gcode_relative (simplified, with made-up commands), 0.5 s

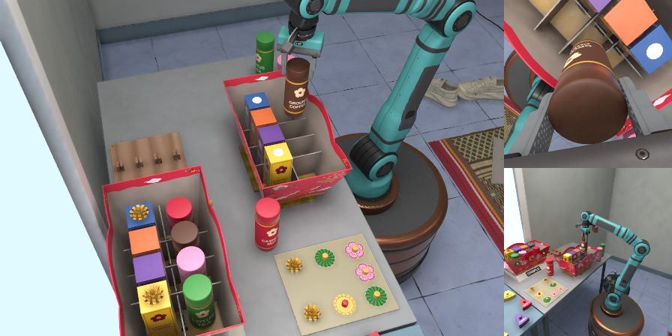R 436 -52 311, 0 0 -100, 64 -77 0, 61. Base. Camera 1160 734 1188, -38 -51 -77, -81 59 1

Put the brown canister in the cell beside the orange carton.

G91 G1 X0.0 Y-0.4 Z-96.1 A0.0 B0.0 C0.0 S51.6
